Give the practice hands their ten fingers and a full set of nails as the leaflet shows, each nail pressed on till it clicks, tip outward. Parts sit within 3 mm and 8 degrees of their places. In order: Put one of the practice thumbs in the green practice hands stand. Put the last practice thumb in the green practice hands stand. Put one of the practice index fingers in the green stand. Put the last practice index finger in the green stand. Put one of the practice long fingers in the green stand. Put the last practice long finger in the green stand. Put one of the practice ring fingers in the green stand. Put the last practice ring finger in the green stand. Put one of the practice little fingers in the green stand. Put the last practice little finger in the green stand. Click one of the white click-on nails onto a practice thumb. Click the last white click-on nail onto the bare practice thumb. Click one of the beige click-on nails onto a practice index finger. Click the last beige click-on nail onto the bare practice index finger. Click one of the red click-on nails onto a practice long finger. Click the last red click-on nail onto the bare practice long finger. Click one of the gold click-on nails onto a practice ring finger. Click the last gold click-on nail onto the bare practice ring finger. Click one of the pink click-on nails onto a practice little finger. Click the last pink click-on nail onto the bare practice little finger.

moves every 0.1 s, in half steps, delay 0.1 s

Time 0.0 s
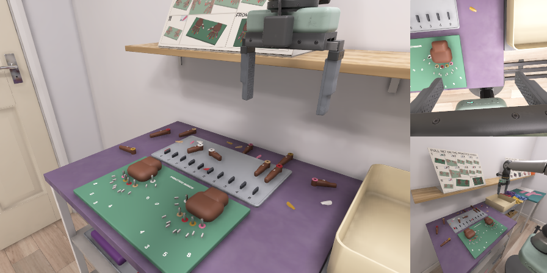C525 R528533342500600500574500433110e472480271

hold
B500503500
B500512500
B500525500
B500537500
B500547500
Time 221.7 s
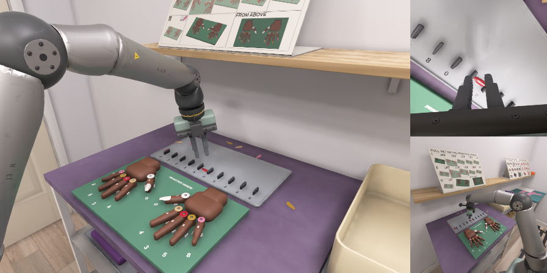C525 R504595422518598508597483482018e442514343

R585514587523598496500
R575508574522586499500
R564502563521572497500
R559498557519566498500
R555502554520562500500
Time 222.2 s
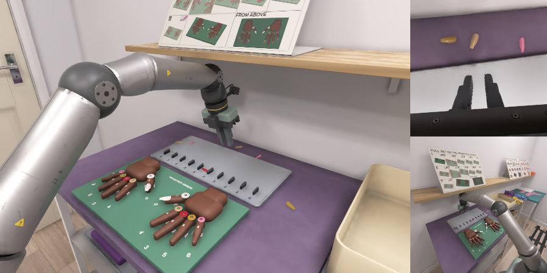C525 R521596440525596509562491422018e451534363

R547508547517554499500
R537508538514542498500
R521508523508524499500
hold
hold
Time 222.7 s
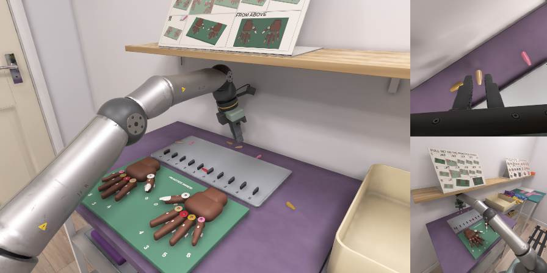C525 R529598448529595510534500406018e456549371

hold
R503516503
R508532503
R508534503
R505522502
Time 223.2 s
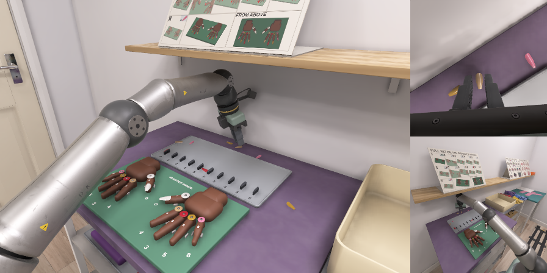C525 R530603448529595510534500406018e457551371

R503512501
R502506499
R500502500
R500502500500500500490
hold
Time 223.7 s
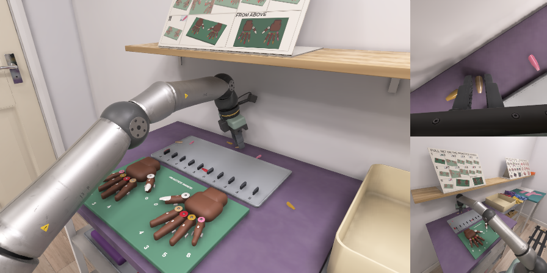C525 R530605449529595511534500406011e457551372

R502502499
hold
R500498500
R500476500
R497456497500498500500
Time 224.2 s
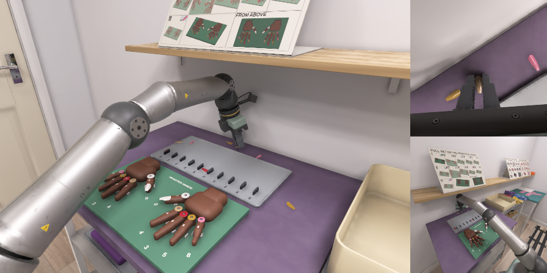C525 R530601449529595511534500406011e457551372

R479462483500494500500
R458480466500490500500
R446486458501488502500
R438490451499486503500
R423492436499480503500
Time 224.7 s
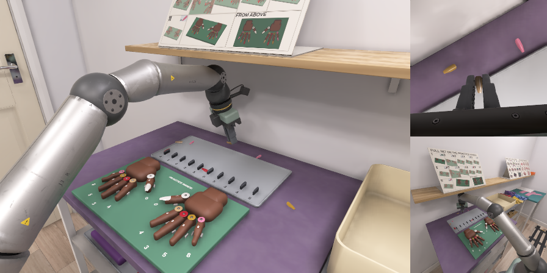C525 R520597440527595513543500410011e447530361

R406492424498476501500
R399494418498476501500
R400498420499476503500
R402498419499476503500
R402498419498476501500
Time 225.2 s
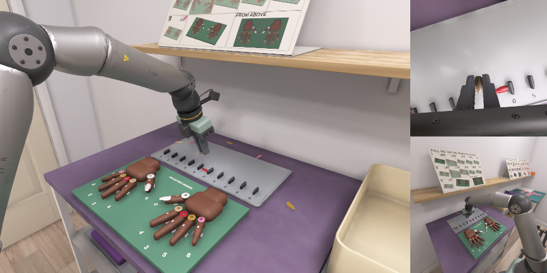C525 R493595418524595520563501422011e430508337

R403496421498476501500
R401496422499476503500
R402496419498476501500
R402496419500476500500
R402496419500476500500
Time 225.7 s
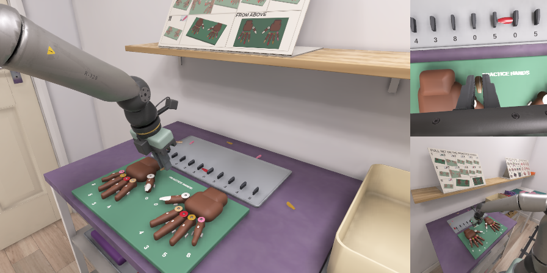C525 R466594395519595525579500439011e414499310

R406496422500478500500
R411496428500478500500
R425502440500482500500
R451516460498488501500
R477522482498494501500
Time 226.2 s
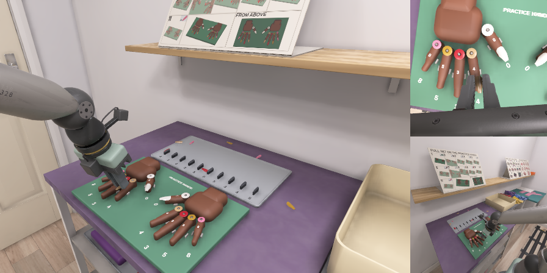C525 R445594378516594530589500454011e402499287

R491514495
R497502499
hold
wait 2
R500504500
R500510500498500501500
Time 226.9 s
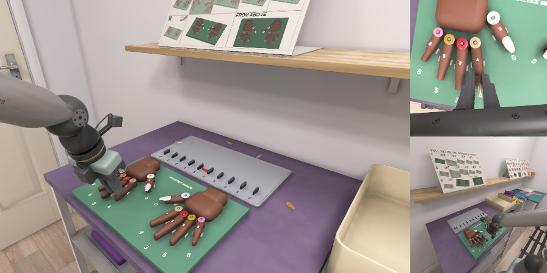C525 R444597377515594529589500455011e402499287

R500510500
R500508500
R499506498
R500506500
hold
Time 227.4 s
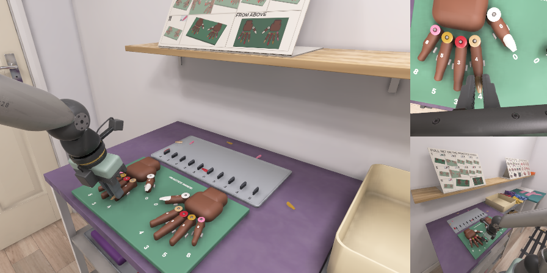C525 R444599377515595529589500455011e402499288

hold
hold
R500500500500500500515
R500500500500500500506
hold
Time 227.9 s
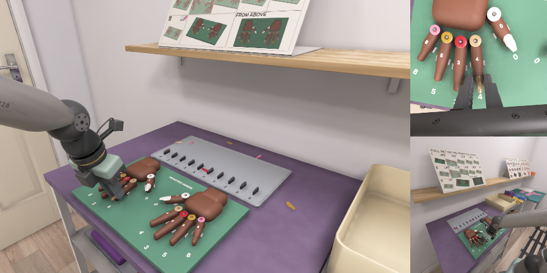C525 R444599377515595528589500455017e402499288

hold
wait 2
R497490497
R494470492
R507462521500490500500
R531470578496470502500
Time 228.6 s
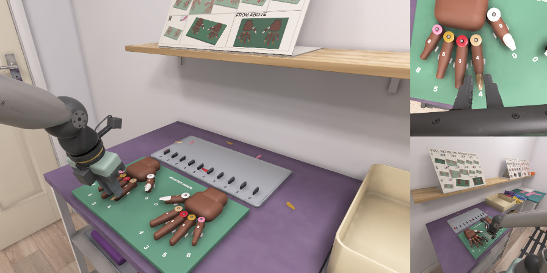C525 R443594377515595529590500456017e402499287

R546484615495458502521
R547496619496456502500
R546500615498458501500
R546502617498458501500
R546500615501458502500
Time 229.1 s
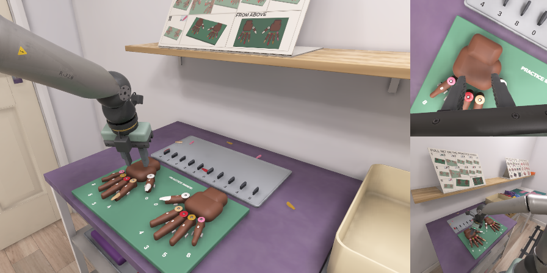C525 R455591407502596528600500493038e417500320

R546500615503458501500
R543502610503460501500
R540504603503462501500
R535506587505468502500
R528508571505474502500
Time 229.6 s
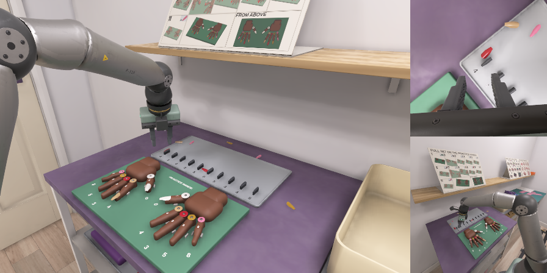C525 R466592437490596527595501531038e432513346

R527512569504474500500
R532516584506470499500
R534516585507470501500
R529510568505476502500
R519502542504486500500
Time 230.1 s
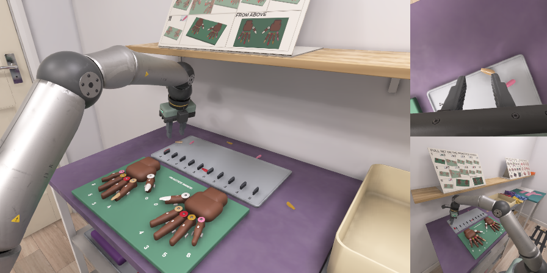C525 R475595460480594527582501557038e445532364

R508500518502494499500
hold
hold
R500500500
R495510502503500503462
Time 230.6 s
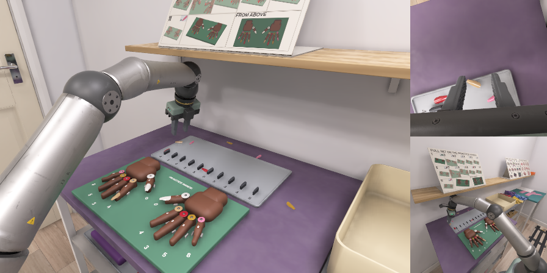C525 R476595462480594527581500559038e446534366

R488526508510496507500
R487534506510496507500
R493530503506498504500
R496518502
R500508500
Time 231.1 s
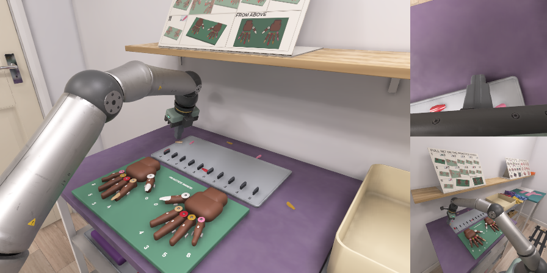C525 R474602463476591532579500561000e448534365

R501502497
R507500490
R511500486
R513500485
R510500484
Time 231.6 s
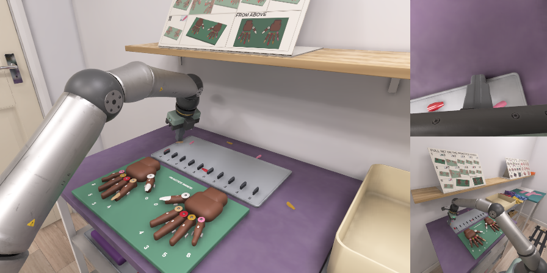C525 R476602461476591532579500561000e449533363

R510498484
R510498489
R504502494
R499500498
R496496502
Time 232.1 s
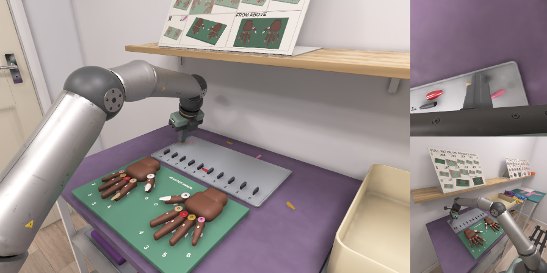C525 R478602458476591532579500561000e450532361

R497496503
R499498503
hold
hold
R504484494
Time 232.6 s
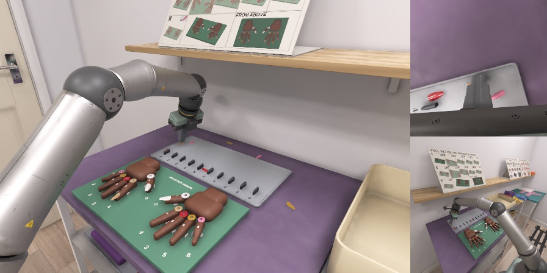C525 R477601459476591532579500561000e449532361

R508472490497500499500
R506476489478506490500
R500492491457514478500
R497498493451516469500
R499496494451516469531
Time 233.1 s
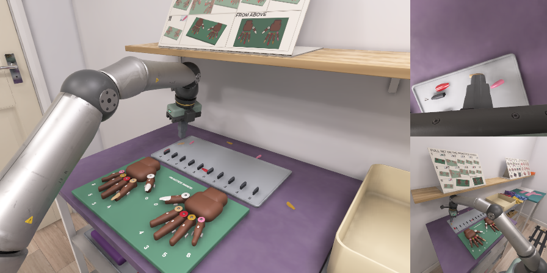C525 R478597456494600505585502553000e443537369

R499496494456516471500
R499500494465512476500
R499500494480508485500
hold
hold
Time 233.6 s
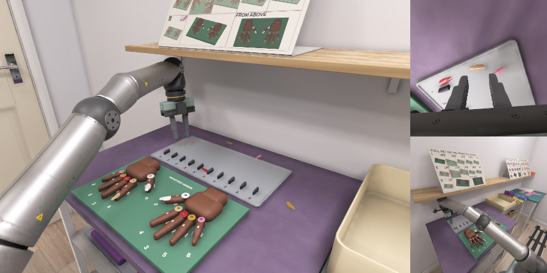C525 R478597455508598485589500545031e439551381

hold
hold
hold
R501518497
R502534495
R502532495
